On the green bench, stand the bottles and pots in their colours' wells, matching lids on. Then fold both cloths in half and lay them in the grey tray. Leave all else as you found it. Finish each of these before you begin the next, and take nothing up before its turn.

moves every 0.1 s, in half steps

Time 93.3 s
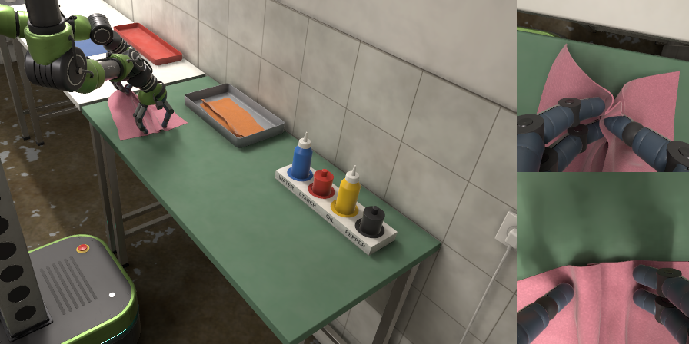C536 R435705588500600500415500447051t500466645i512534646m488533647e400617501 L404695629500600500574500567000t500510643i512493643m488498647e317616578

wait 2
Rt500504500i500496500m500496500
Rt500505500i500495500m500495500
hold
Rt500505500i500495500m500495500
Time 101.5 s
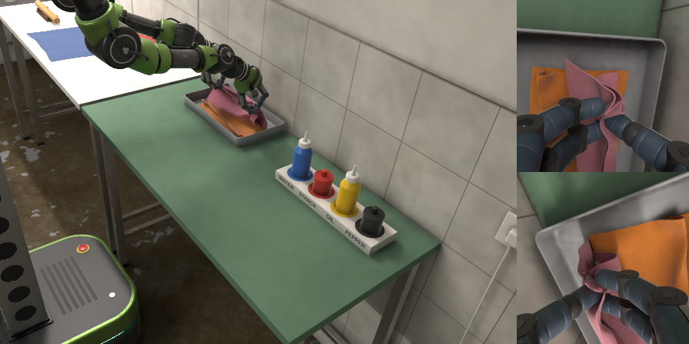C536 R514689595522596518411527463000t500489642i512502646m488502644e426610524 L482690636523596517578472556000t500510643i512493643m488498647e379604598

R455556467477500531500 L457554466477500531500
R460550469481500524500 L460550469481500524500
R466538474488500516500 L468538475488500516500
R476526481 L476526481
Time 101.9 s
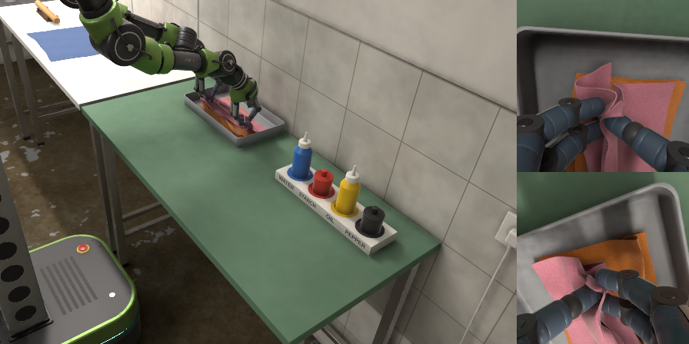C536 R507698590508599507408511461000t500489642i512502646m488502644e428609525 L476698631509599507581489558000t500510643i512493643m488498647e383602599

R485512489497500503500 L485512489
hold
hold
hold
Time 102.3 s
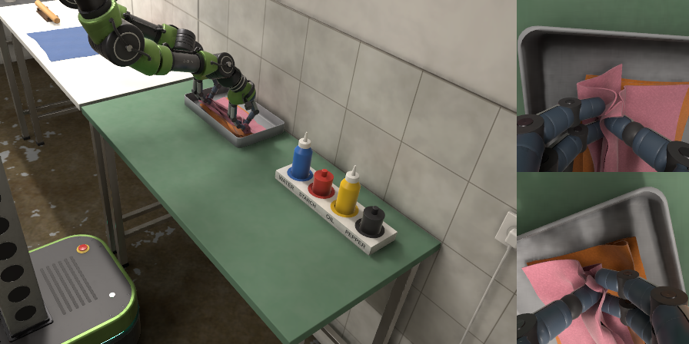C536 R506699589508599507408510461000t500489642i512502646m488502644e428609525 L474699630508599507581489558000t500510643i512493643m488498647e383602598

hold
hold
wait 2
L496496501
hold
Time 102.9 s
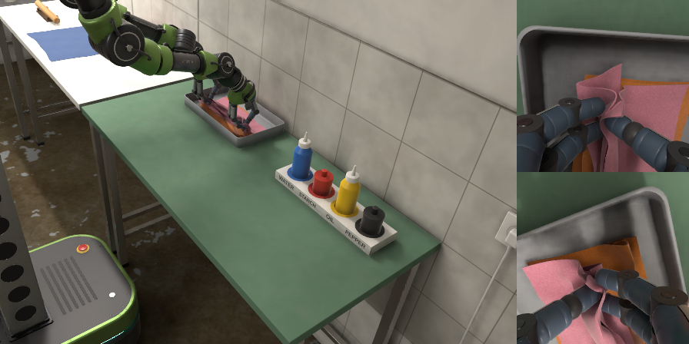C536 R506699590508599507408510461000t500489642i512502646m488502644e428609525 L475699630508599507581489558000t500510643i512493643m488498647e383602598

R497498500
hold
hold
R507478508506500492500 L508478506505500493500
R520456517511500485500 L520456517509500486500
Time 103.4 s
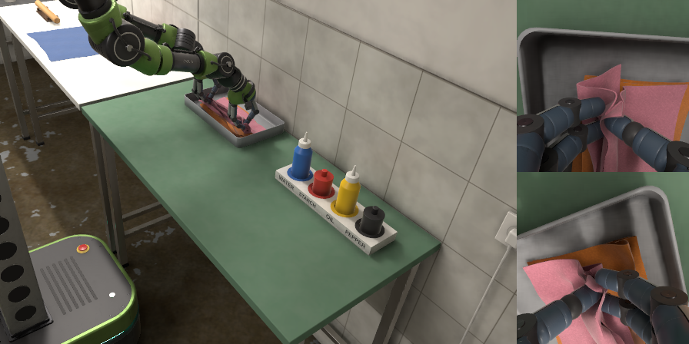C536 R506699590509599507408511461000t500489642i512502646m488502644e428609525 L475699630509599507581488558000t500510643i512493643m488498647e382602598

R538434531517500477500 L538434531516500478500
R551422543519500473500 L550422542520500474500
R560420551522500473500 L559420546522500473500
R563422554522500473500 L565422550522500473500
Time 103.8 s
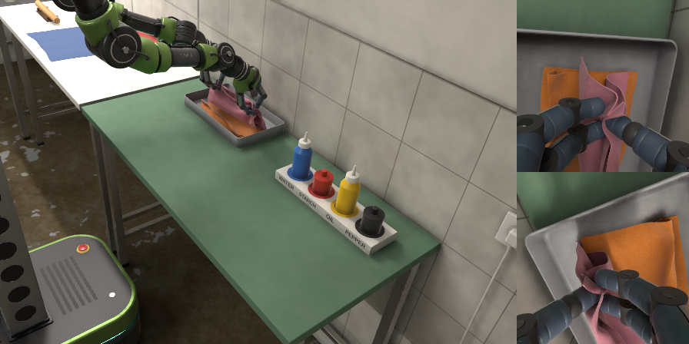C536 R515687597523596518411528463000t500489642i512502646m488502644e427610524 L483687637522596517578472556000t500510643i512493643m488498647e379604598

R562430549519500476500 L562430549519500476500
R554440543516500478500 L554442543517500480500
R539454532512500484500 L539454532512500484500
R525468523509500489500 L526468520509500489500
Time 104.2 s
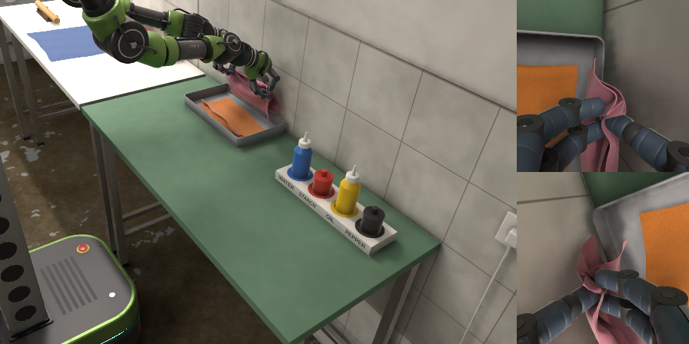C536 R524677604534590526415541466000t500489642i512502646m488502644e430608527 L493677644533591526574458552000t500510643i512493643m488498647e384601600

R512482511 L512480511505500493500
R504490505503500497500
hold
hold
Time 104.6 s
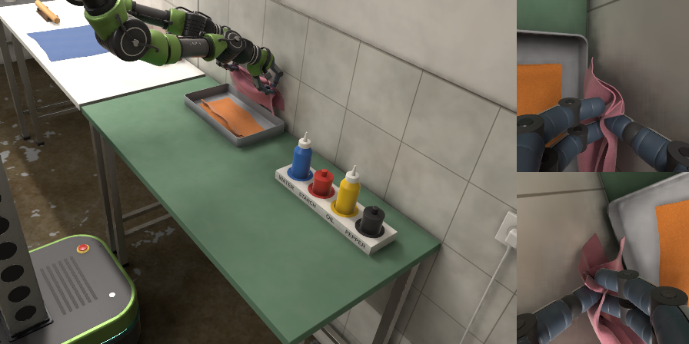C536 R527674607537588529417545468000t500489642i512502646m488502644e431607528 L496674646537588529572453551000t500510643i512493643m488498647e385600600

hold
hold
hold
hold
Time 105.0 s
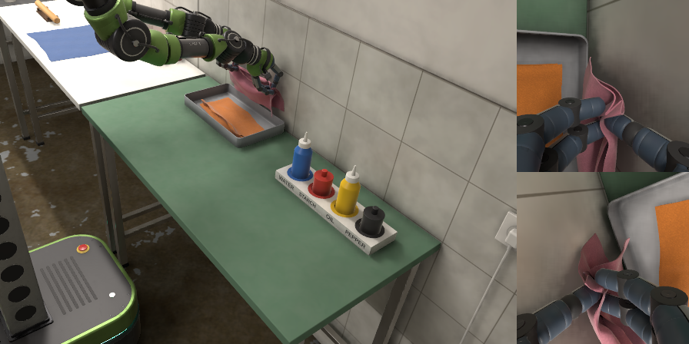C536 R527674607537588529417545468000t500489642i512502646m488502644e431607528 L496674646537588529572453551000t500510643i512493643m488498647e385600600

hold
hold
hold
hold
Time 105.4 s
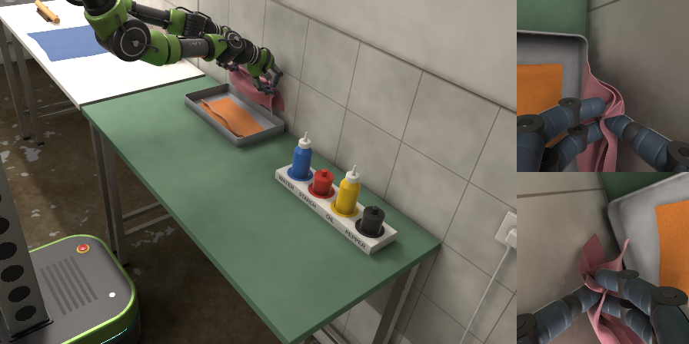C536 R527674607537588529417545468000t500489642i512502646m488502644e431607528 L496674646537588529572453551000t500510643i512493643m488498647e385600600

hold
R499496498
hold
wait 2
R492506494 L490506495
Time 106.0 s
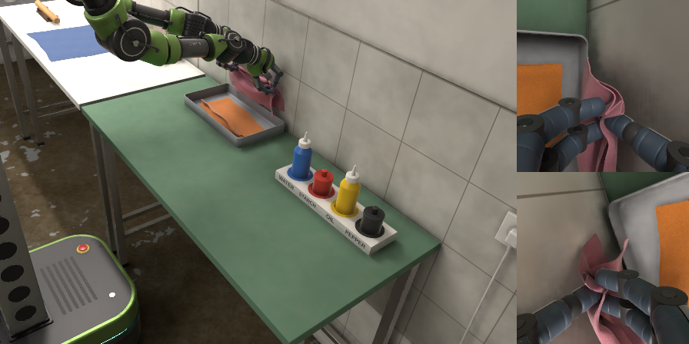C536 R527674606537588529417545468000t500489642i512502646m488502644e431607528 L496674646537588529572453551000t500510643i512493643m488498647e385600600

R484516488 L484514490
R473530478 L473530481
R466538474 L465538475502500499500
R461544468 L460544469
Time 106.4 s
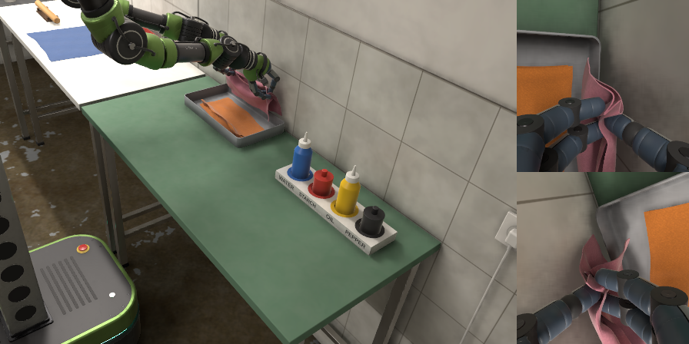C536 R524679604537588529417545468000t500489642i512502646m488502644e428609526 L492679644537588529572453551000t500510643i512493643m488498647e382602599

R460546466498500501500 L457544469498500501500
R460544466492500507500 L458542470494500508500
R462542469488500513500 L458542470488500516500
R464540471482500521500 L462538472482500521500
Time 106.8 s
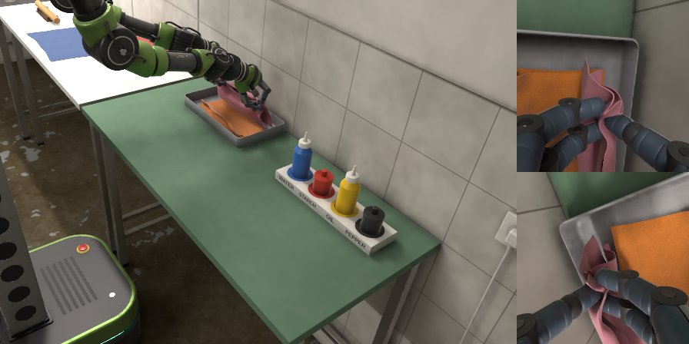C536 R517687598534590526415541466000t500489642i512502646m488502644e425611523 L485687639533590526574457552000t500510643i512493643m488498647e378605597

R465538472478500527500 L463538474478500527500
R462536472477500531500 L463536474477500528500
R461538471477500531500 L461538471477500531500
R461536471480500526500 L462534469480500526500
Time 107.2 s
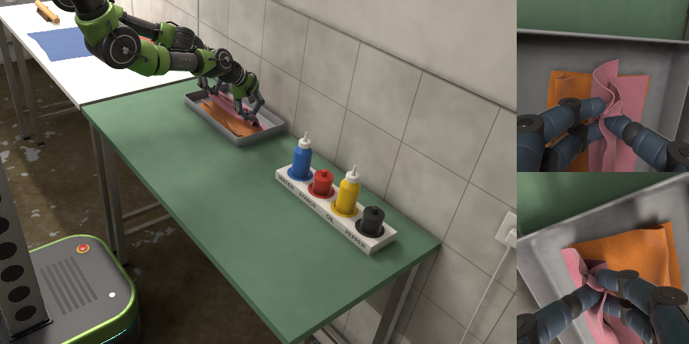C536 R511694593518597514410522462000t500489642i512502646m488502644e426610524 L479694634518597514579477557000t500510643i512493643m488498647e380604598

R462532472483498520500 L464532471483500520500
R470524478 L469524477489500512500
R478516484495500507500 L477516483
R486508491 L486508491
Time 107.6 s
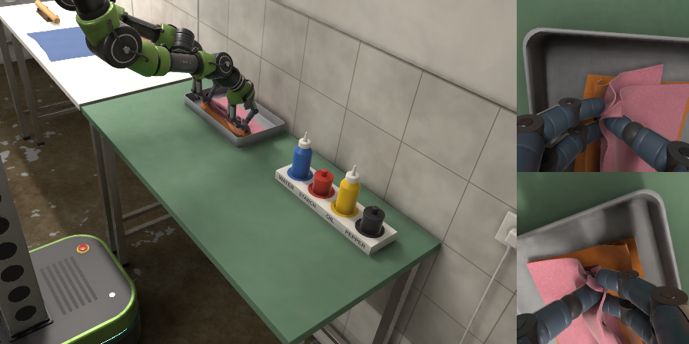C536 R506699589509599507409511460000t500489642i512502646m488502644e426610524 L474699630509599507581489558000t500510643i512493643m488498647e380604598

hold
hold
hold
hold
L496498498
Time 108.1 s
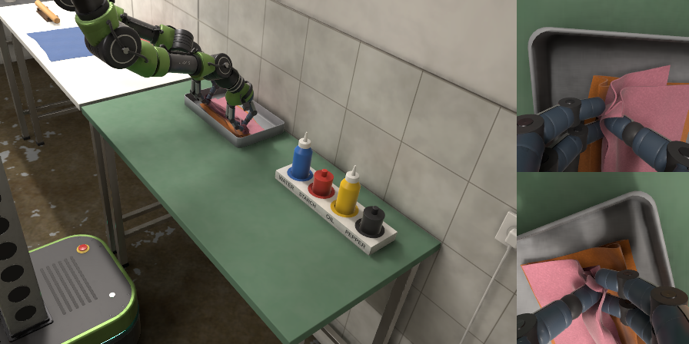C536 R505700588508599506409510461000t500489642i512502646m488502644e426610524 L473700629509599507581489558000t500510643i512493643m488498647e380604598

R496498498t500508497i500494496m500497498 Lt500491496i500501499m500509494
R495496497t500495501i500510500m500511501 L493496498t500505501i500490502m500491499
R493494495t500486503i500518501m500520502 L493494495t500515502i500483503m500484499
R492488494t500483503i500520501m500522502 L489488494t500518503i500483503m500477500
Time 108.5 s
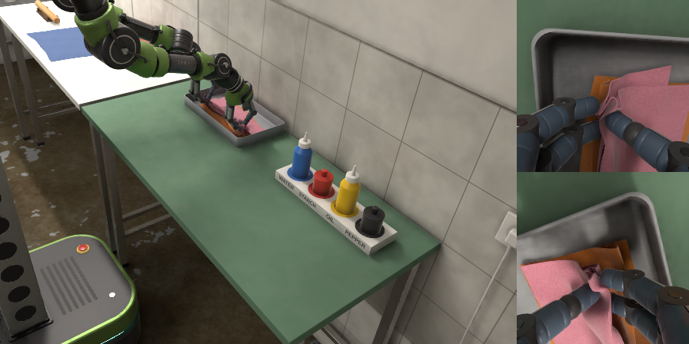C536 R504699588508599506408510461007t500486643i512509645m488510645e425611523 L472699629508599507581489558007t500513643i512486645m488492645e379604597

R488480489i500517501 L486478491
R481466485t500494501i500509501m500508501 L482464486t500506501i500495501m500489501
R474452480t500499500i500504500 L474454480t500501500
R469438477 L469438477
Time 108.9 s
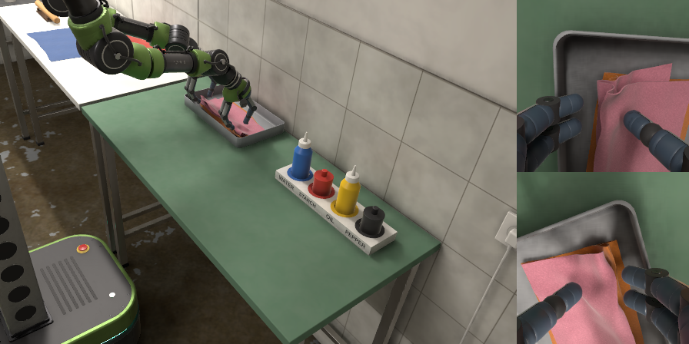C536 R502695586508599506409510461035t500473645i512525647m488525647e421613519 L470694627509599507581489558035t500526645i512475647m488475646e372608595

R465428472 L463428474m500501500
R458418465 L455418470m500501500
R452414454 L443414465
R443416444 L430416460
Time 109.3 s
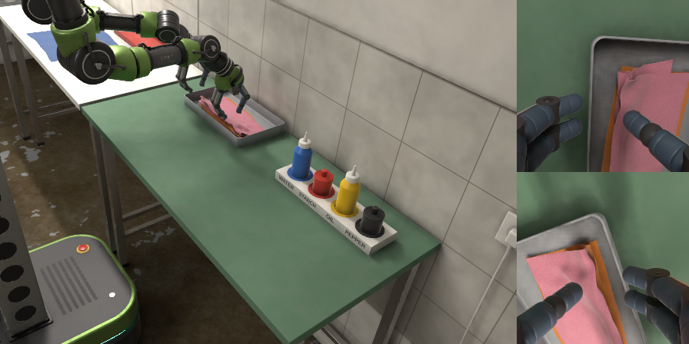C536 R495681580509599507409511461034t500474645i512525646m488525647e412616511 L463681622509599507581489558034t500526645i512475647m488475646e360613592

R438422435 L421422455
R434430430 L415432452
R434442430 L418442452
R446462444 L432462462
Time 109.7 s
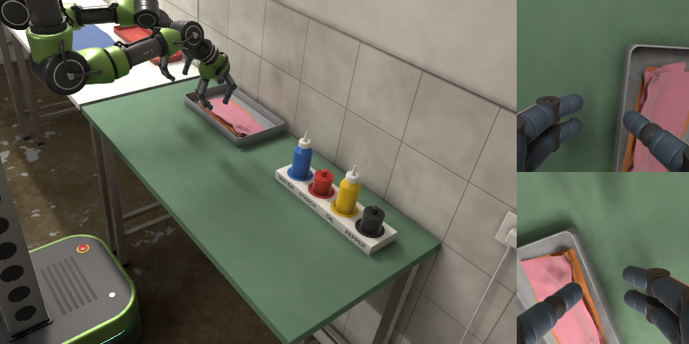C536 R484669569509599507409511461034t500474645i512525646m488525647e400617499 L449669614509599507581489558034t500526645i512475647m488475646e344617588

R460484461 L452482473
R480498480 L474498486
hold
R499500498
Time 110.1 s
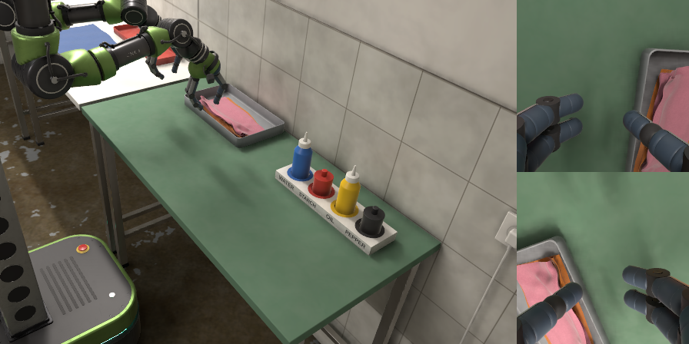C536 R480667564509599507409510461034t500474645i512525646m488525647e395617495 L443667610509599507581489558034t500526645i512475647m488475646e338617587

hold
hold
hold
hold
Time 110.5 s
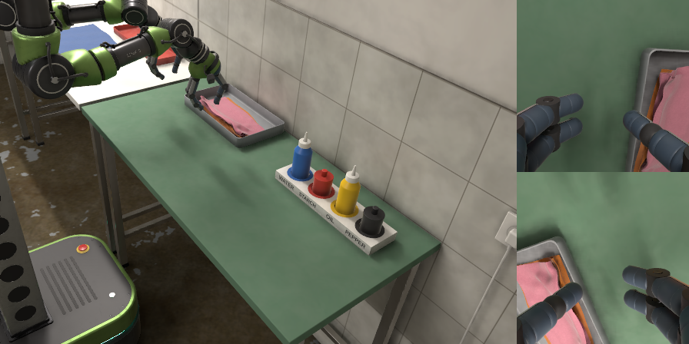C536 R480667564508599506409510461034t500474645i512525646m488525647e395617495 L443667610509599507581489558034t500526645i512475647m488475646e338617587

hold
L499500498
hold
hold
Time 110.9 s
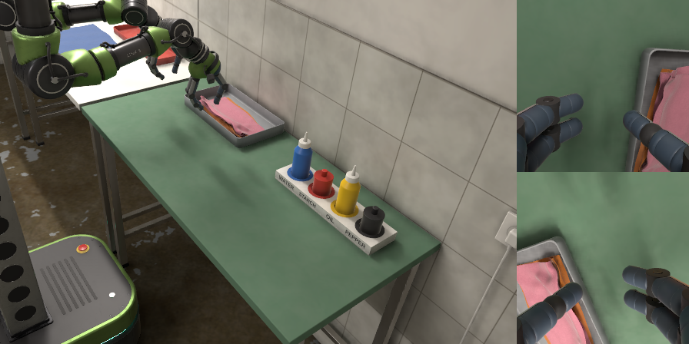C536 R480667564508599506409510461034t500474645i512525646m488525647e395617495 L443667610509599507581489558034t500526645i512475647m488475646e338617587

hold
hold
hold
hold
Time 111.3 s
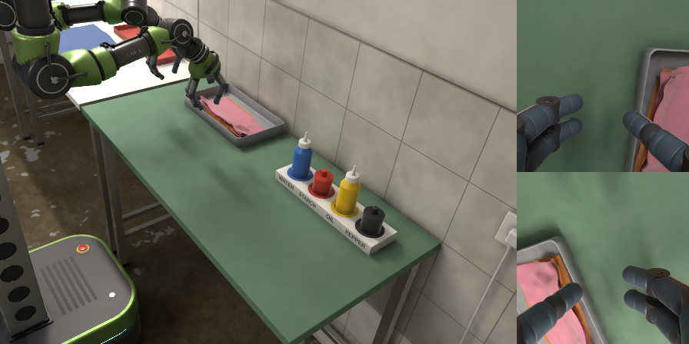C536 R480667564508599506409510461034t500474645i512525646m488525647e395617495 L443667610509599507581489558034t500526645i512475647m488475646e338617587

hold
hold
hold
hold
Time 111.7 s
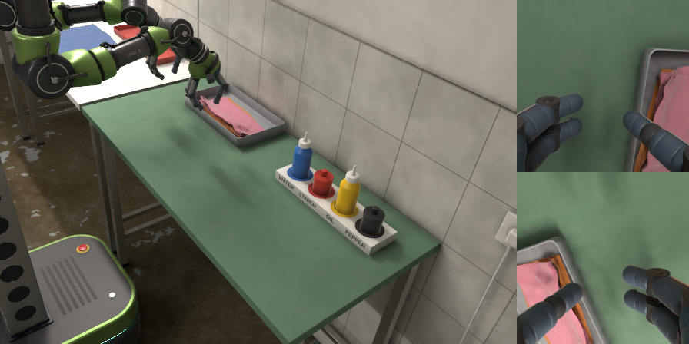C536 R480667564508599506409510461034t500474645i512525646m488525647e395617495 L443667610509599507581489558034t500526645i512475647m488475646e338617587

done
